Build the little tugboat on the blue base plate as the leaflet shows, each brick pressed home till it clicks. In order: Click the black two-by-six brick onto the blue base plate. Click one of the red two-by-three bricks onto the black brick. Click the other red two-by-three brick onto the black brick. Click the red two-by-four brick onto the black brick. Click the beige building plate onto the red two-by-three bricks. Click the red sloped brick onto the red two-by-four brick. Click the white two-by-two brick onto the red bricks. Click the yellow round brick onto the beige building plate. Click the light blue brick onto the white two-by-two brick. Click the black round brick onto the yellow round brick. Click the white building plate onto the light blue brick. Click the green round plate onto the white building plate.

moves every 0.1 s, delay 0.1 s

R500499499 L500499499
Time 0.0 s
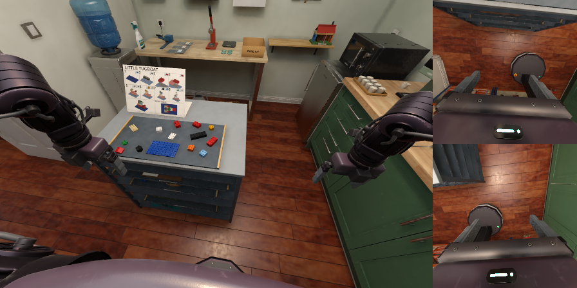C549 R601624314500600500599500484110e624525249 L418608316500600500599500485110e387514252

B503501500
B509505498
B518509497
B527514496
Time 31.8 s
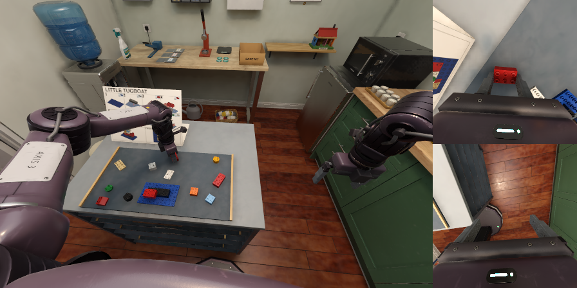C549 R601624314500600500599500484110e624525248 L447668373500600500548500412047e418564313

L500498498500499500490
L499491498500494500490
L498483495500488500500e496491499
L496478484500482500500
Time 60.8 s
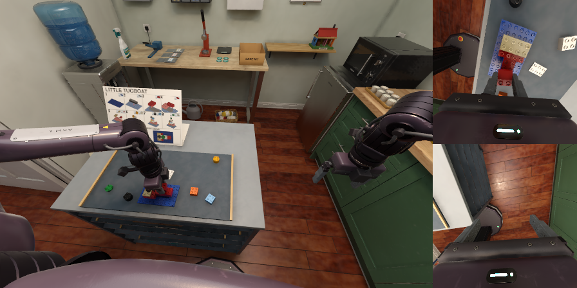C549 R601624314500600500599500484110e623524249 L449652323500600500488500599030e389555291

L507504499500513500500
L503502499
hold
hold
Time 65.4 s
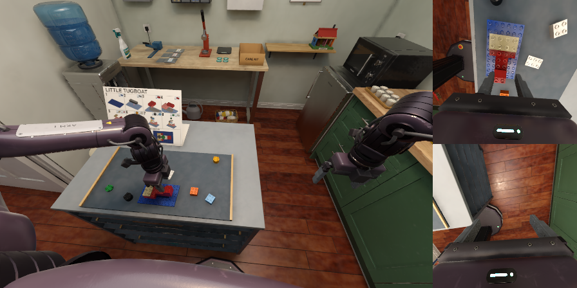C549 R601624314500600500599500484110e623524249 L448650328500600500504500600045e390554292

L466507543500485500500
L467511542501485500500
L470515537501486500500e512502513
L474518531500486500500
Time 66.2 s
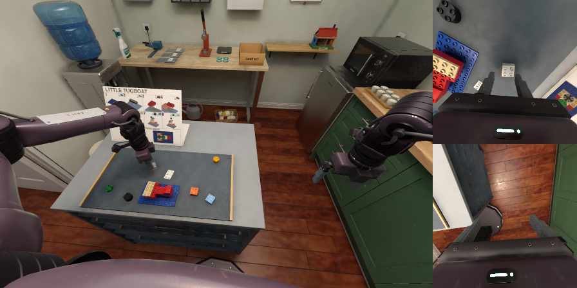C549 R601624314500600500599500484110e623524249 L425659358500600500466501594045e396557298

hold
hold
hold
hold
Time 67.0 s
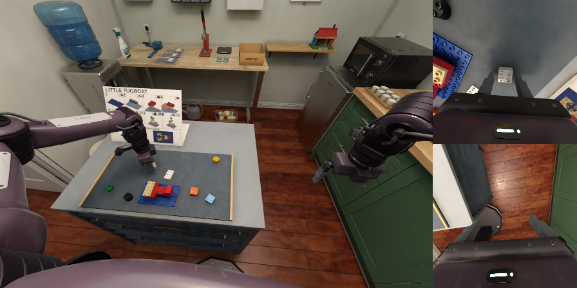C549 R601624314500600500599500484110e623524249 L424666359500600500463500593045e398559300

L500504498
hold
hold
L500499499500500500460
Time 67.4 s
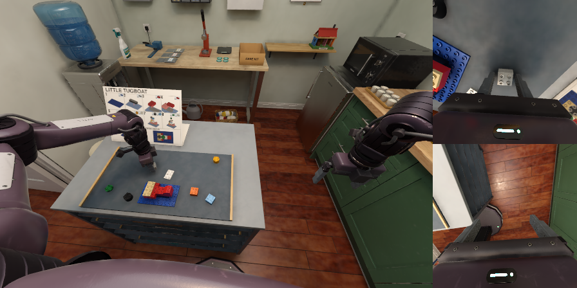C549 R601624314500600500599500484110e623524249 L424668359500600500463500593045e398560300

L500499499500500500460
L500499499500500500460
hold
L500499499500500500469
hold
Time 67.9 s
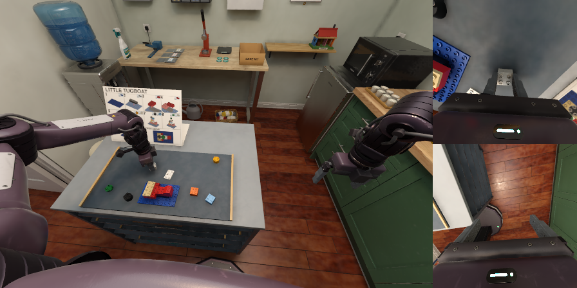C549 R601624314500600500599500484110e623524249 L424668359500600500463500593031e398560300

L500495498
L500488498
L503480494500502500500
L506474487500505500500
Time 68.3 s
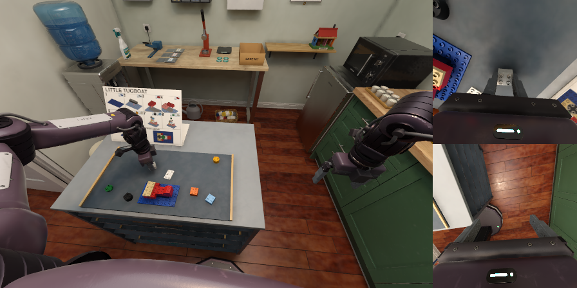C549 R601624314500600500599500484110e623524249 L424667359500600500463500593030e397559300

L510472477500509500500
L515473467500513500500
L518478461500514500500
L520483458499514500500
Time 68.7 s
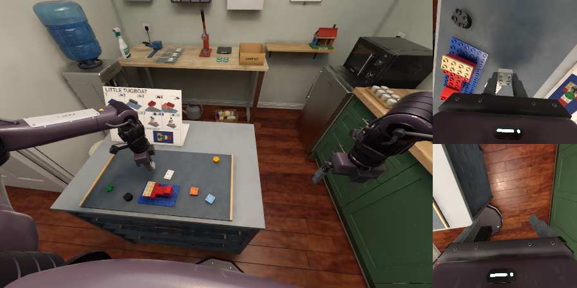C549 R601624314500600500599500484110e623524249 L428654350500600501476499597030e391555293

L520488459499515500500
L519492462499515500500
L516497467499513500500
L512500475500510499500
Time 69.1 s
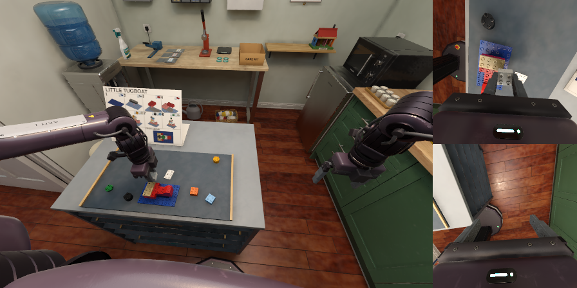C549 R601624314500600500599500484110e623524249 L436649335500600500496500600030e386554286

L507502482500507499500e499497498
Re500502503 L503502491e501497502
L502501497
hold
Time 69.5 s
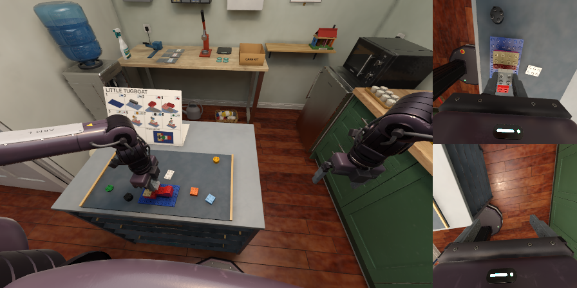C549 R601624314500600500599500484110e624525249 L441649325500600500510500600030e385554285

hold
hold
L499507498
L499514499
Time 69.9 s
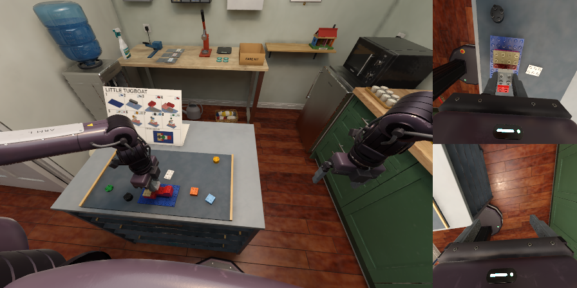C549 R601624314500600500599500484110e624525249 L441649325500600500509500600030e385554285

L499514500
L498511499
L498506499
L498503499
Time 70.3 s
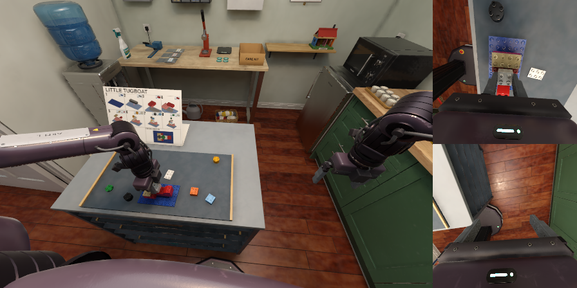C549 R601624314500600500599500484110e624525249 L441655325500600500509500600030e385555286

L499501498
L499500497
L500500499
L500500501
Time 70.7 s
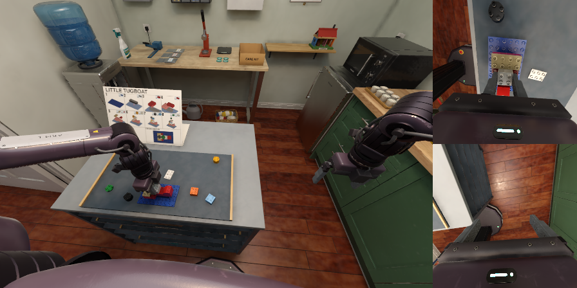C549 R601624314500600500599500484110e624525249 L440656324500600500509500600030e385556286

L500500500
L500500498
L500500499
L500500500
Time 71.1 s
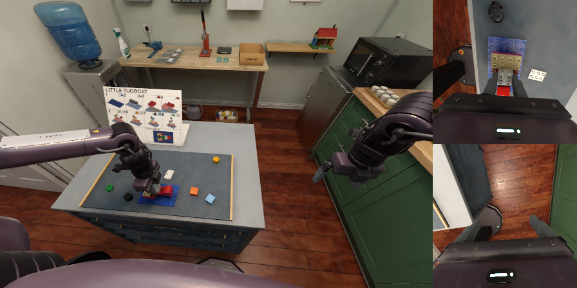C549 R601624314500600500599500484110e624525249 L440656325500600500509500600030e385556286

L501502500
L501505499
L501507499
L500508499
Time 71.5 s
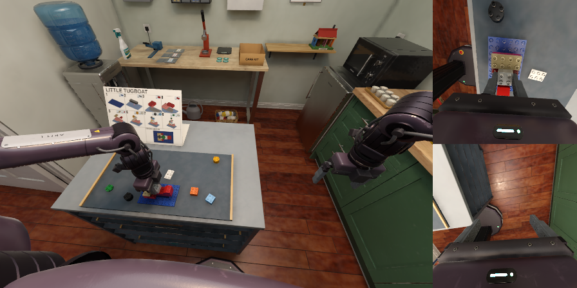C549 R601624314500600500599500484110e624525250 L440657325500600500509500600030e386556287

L500508499
hold
L500505499
L500502499
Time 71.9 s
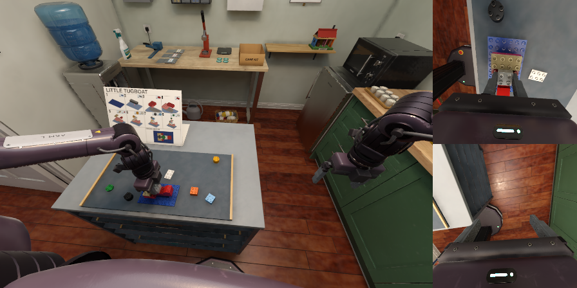C548 R601624315500600500599500484110e623525250 L440657326500600500509500600030e386556288

hold
L500501499
hold
hold
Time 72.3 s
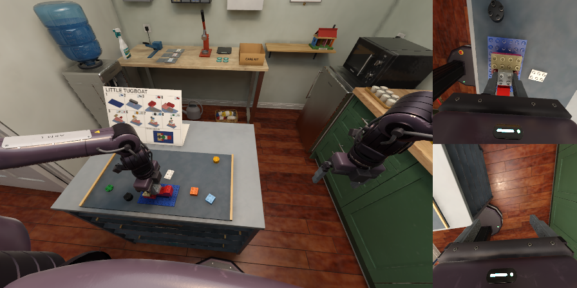C549 R601624314500600500599500484110e624525250 L440657325500600500509500600030e386556286

L501501499500500500512
hold
hold
hold
L499498499
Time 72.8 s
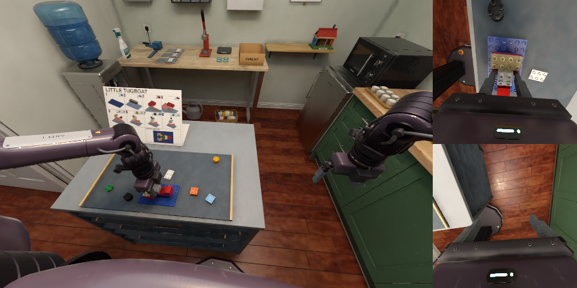C549 R601624314500600500599500484110e624525249 L440657325500600500509500600042e386556286

L499490499
L502482501500500500503
L514481509500501500500
L528484518500503500500
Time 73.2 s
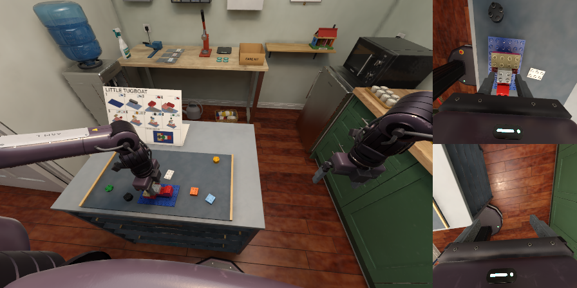C549 R601624314500600500599500484110e624525249 L440655325500600500509500600045e385555286

L539490527500504500500
L546496532500504500500e543493543
L548501533500504500500e548495541
L548502533500504500500
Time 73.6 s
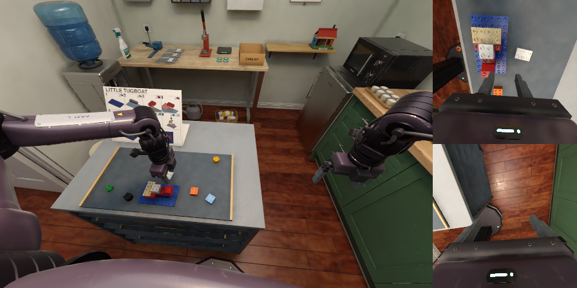C549 R601624314500600500599500484110e624525249 L454649335500600500514500599045e399552301

L547504532500504500500
L547506532501504500500
L547509532501505500500
L546511532501505499500
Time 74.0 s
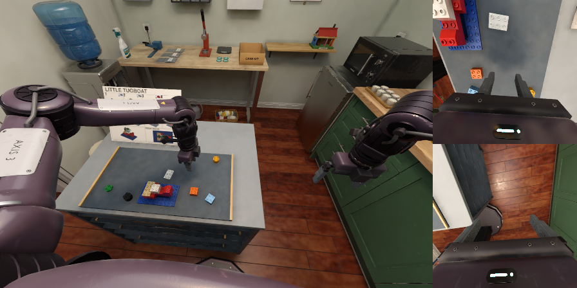C549 R601623314500600500599500484110e623525248 L475650350500600499520501598045e421553314

L542513530501504499500
L536515526500504500500
L527514519501504500500
L518512513501503499500
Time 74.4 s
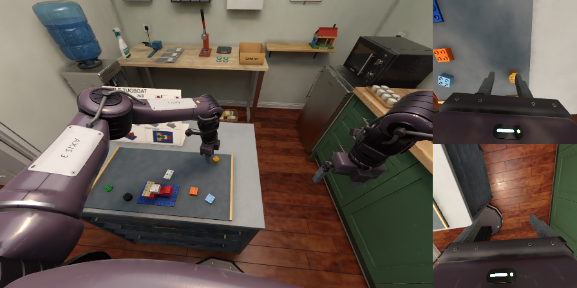C549 R600624314500600500599500484110e623525248 L497657365500600499527501596045e446558319

L507508507
L501503502
L499501499501500500500
L498500499
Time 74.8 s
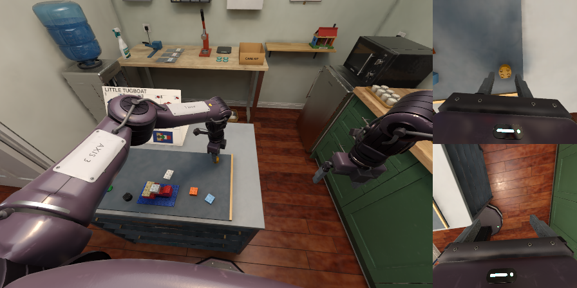C549 R600623314500600500599500484110e623525248 L502661369500600499530500595045e455562319

hold
hold
hold
hold
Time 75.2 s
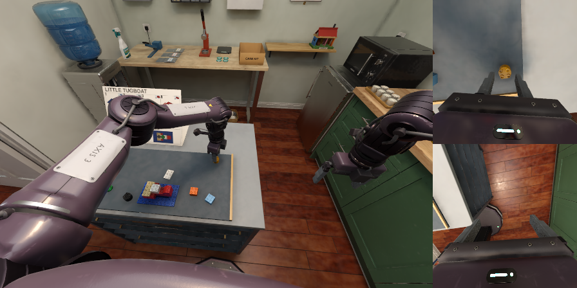C549 R600624314500600500599500484110e623525248 L502661369500600500530500595045e455562319

L498499498
L497499498
hold
hold
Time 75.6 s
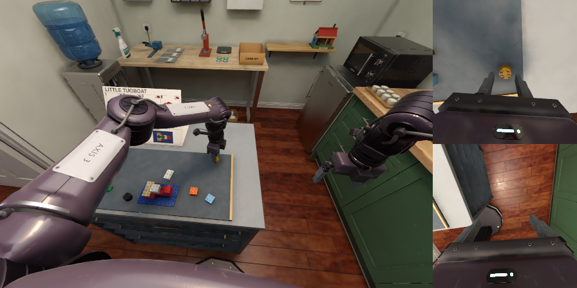C549 R600624314500600500599500484110e623525248 L502661369500600500530500595045e454561319

hold
L499501499500491500500
L498502499500483500500
L498502498500484500500
L497503499500488500500
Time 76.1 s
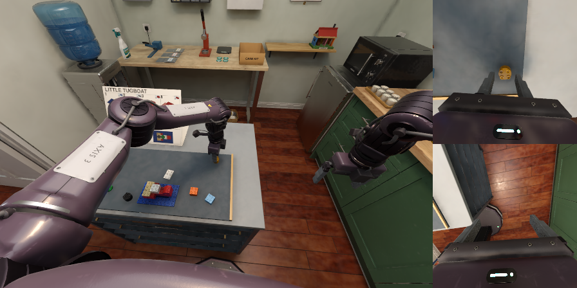C549 R600624314500600500599500484110e623525248 L502662369500600500517500598045e455563319

L498509499500494500500
L499513498
L499511498
L499507499500500500460
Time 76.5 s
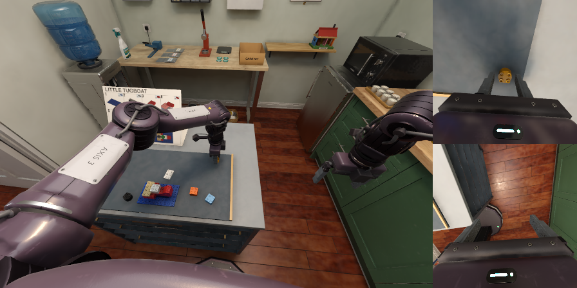C549 R600623314500600500599500484110e623525248 L502665369500600500506500600045e456566319

L498504499500500500460
L498500498500500500460
hold
L499499499500500499460
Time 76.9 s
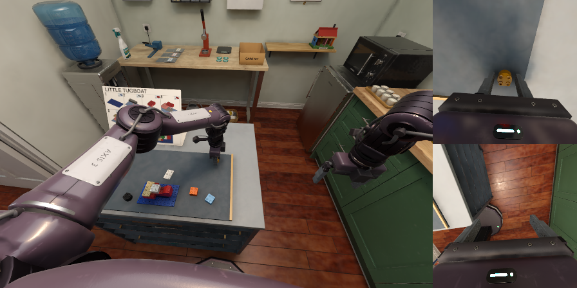C549 R600624314500600500599500484110e623525248 L501668369499600500506500600043e457567318

L499499499500500499469
L499498498
L498491498
L495483497
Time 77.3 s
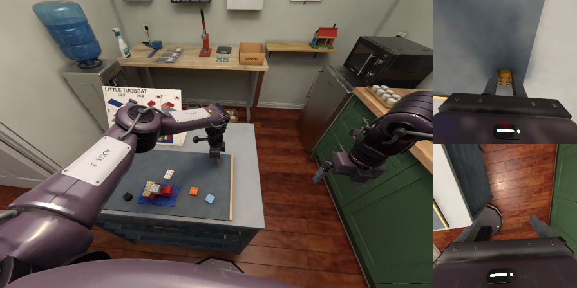C549 R600624314500600500599500484110e623525248 L502668369500600499506501600030e456567318

L485477490
L475475483500501500500
L464476478500501500500
L457480473
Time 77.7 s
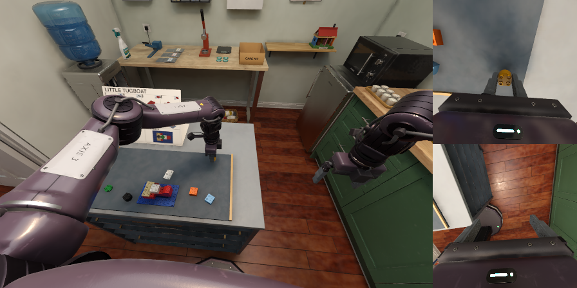C549 R600624314500600500599500484110e623525248 L496658366500600500507500600030e444560319

L455484471
L455487471
L454489470499501500500
L453491470
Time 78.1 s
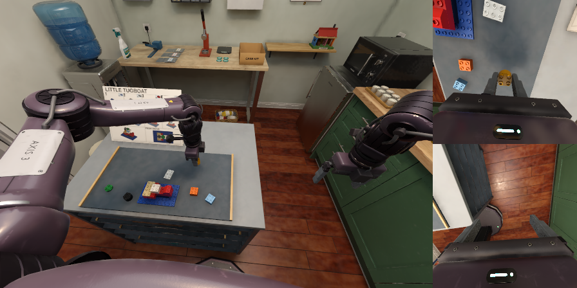C549 R601623314500600500599500484110e624525248 L477651354500600500507500600030e420555314

L453493470
L453494470e461495471
L453496470500501501500e463497468
L454497471e465500465
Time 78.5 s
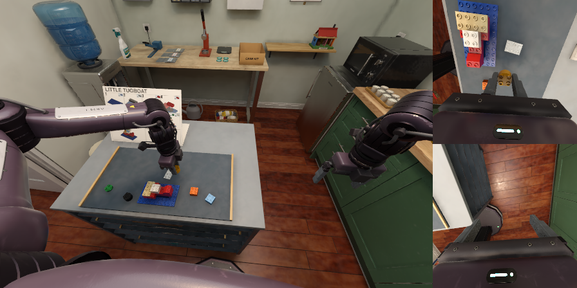C549 R601623314500600500599500484110e624525248 L457648341501600500508500600030e399553302

L457499473
L461501475
L470503481
L479504486500501500500
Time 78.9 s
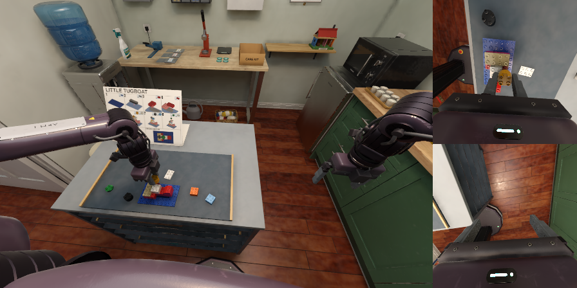C549 R601624314500600500599500484110e624525249 L438648329500600500509500600030e385554284

L488503492
L495501496
L499500498
hold
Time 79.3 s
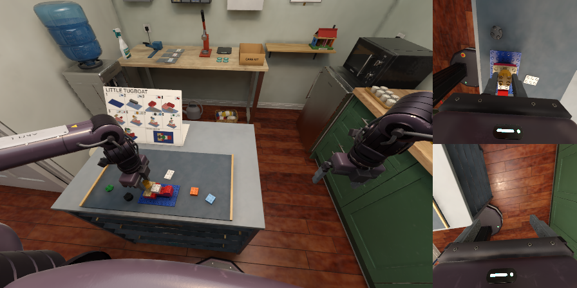C549 R601624314500600500599500484110e624525249 L432649326500600500510500600030e381556278

hold
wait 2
L501499499
hold
L501500499
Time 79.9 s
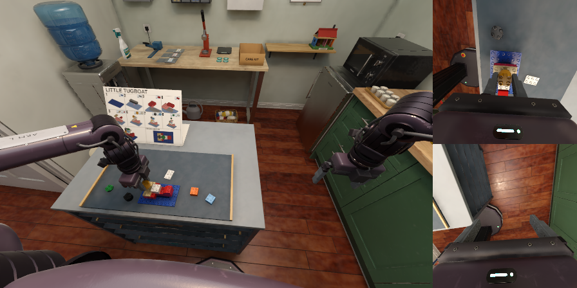C549 R601624314500600500599500484110e624525249 L431649325500600500510500600030e381556278

hold
hold
L500505499500499500500
L499510499
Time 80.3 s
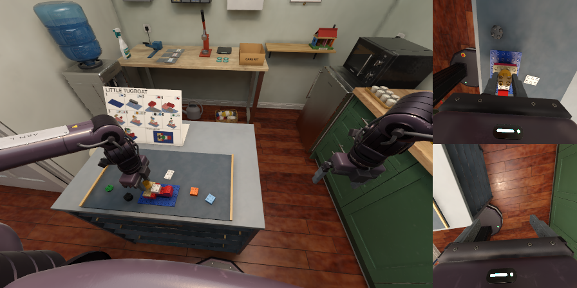C549 R601624314500600500599500484110e624525249 L432650325500600500510500600030e381556278

L500510499
L501507500
L501505499
L502502499
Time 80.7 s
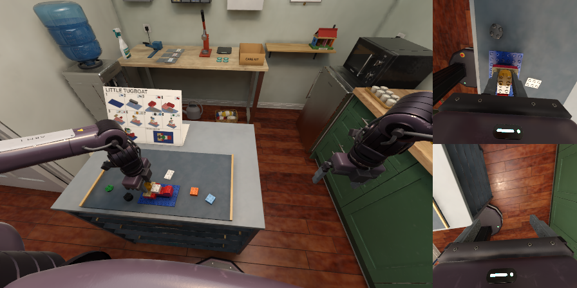C549 R601624314500600500599500484110e624525249 L432654325500600500509500600030e382557279

L502500500
L501500500
L500500498
L500500497
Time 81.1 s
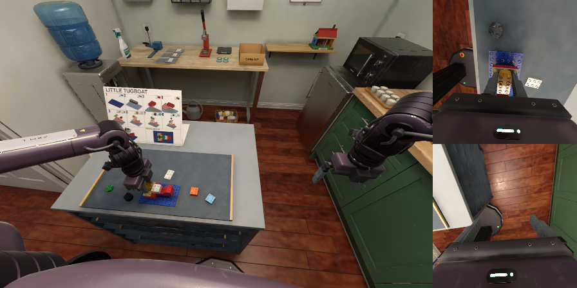C549 R601624314500600500599500484110e624525249 L432655326500600500509500600030e382557280

L499500498
L499500500
hold
L499501498
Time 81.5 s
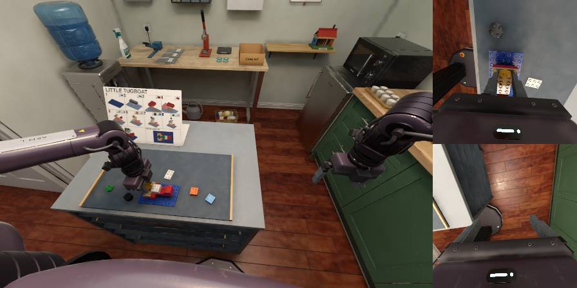C549 R601624314500600500599500484110e624525249 L432655326500600500509500600030e382557280

L499503498
L499505499
L499507499
L499509499
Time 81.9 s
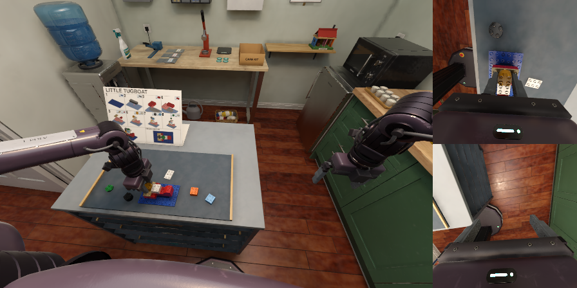C549 R601624314500600500599500484110e623525250 L432655326500600500509500600030e382557280

L499508499
hold
L499505498
L499502498
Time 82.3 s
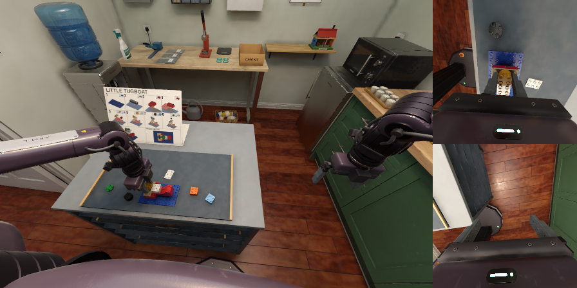C548 R601624315500600500599500484110e623525250 L432656326500600500509500600030e382557281

L499501498
hold
hold
L499501498500500500513
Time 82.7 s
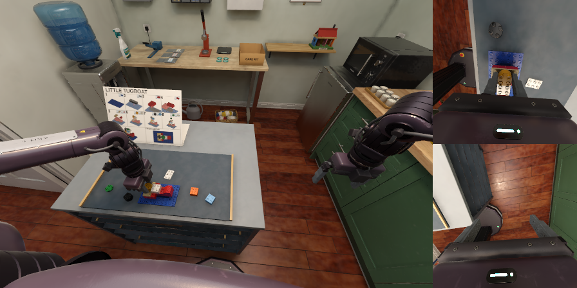C549 R601624314500600500599500484110e624525249 L432656326500600500509500600030e382557280

hold
hold
hold
hold
hold
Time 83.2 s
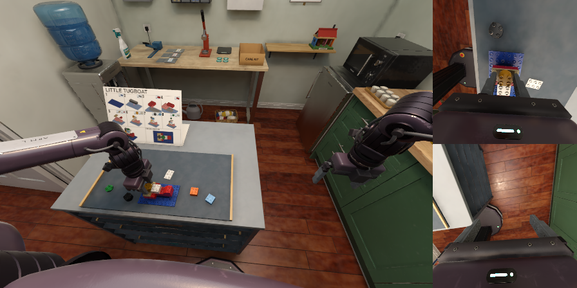C549 R601624314500600500599500484110e624525249 L432656325500600500509500600043e382557280

L500494499
L500485499
L510481498500502500503
L527482496500505500500
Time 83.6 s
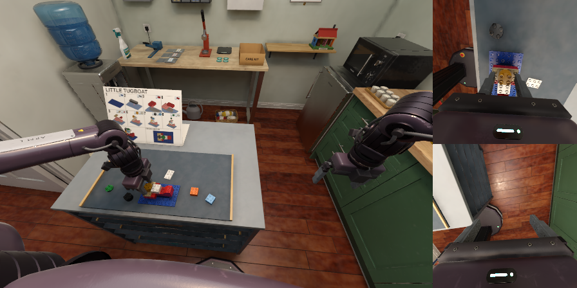C549 R601624314500600500599500484110e624525249 L432654325500600500509500600043e381557279

L543487495500508500500e520492531
L554495493500510500500e529490541
L559501492500511500500
L560506491500512500500
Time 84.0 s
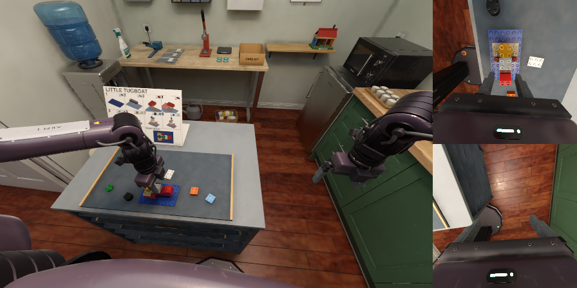C549 R601624314500600500599500484110e624525249 L449648324500600500520500598046e389553291

L560509491500512500500
L559512492500512500500
L556514492500512499500
L551516493500512499500
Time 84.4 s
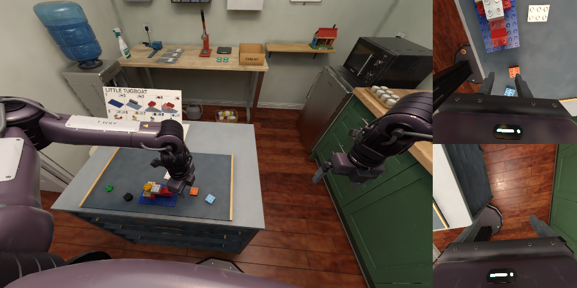C549 R601624314500600500599500484110e623525249 L476652320499600500538501593046e409555309

L540517494501510499500e544508517
L528517495501508499500e532508510
L516512497500506500500
L506506499
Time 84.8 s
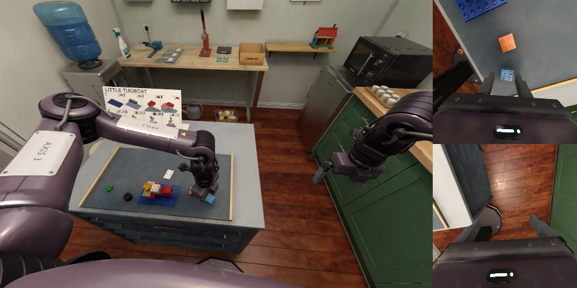C549 R600624314500600500599500484110e623524249 L493658318500600500551500586046e427559317

L500503499
L499501499
hold
hold
